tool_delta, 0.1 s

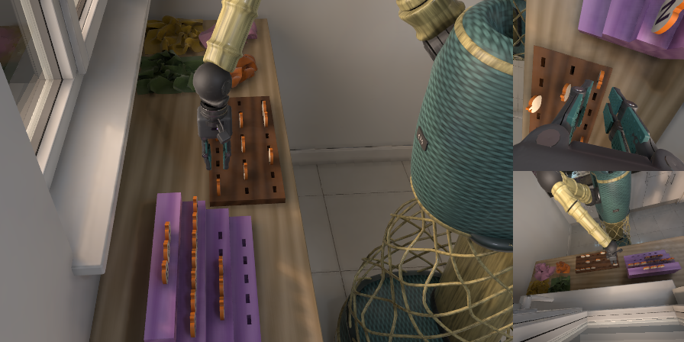R -93 895 985, 0 100 0, -100 0 -6, 30. Camera 1026, 1 69 72, 100 -1 0

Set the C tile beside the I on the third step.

R447501501500499500500
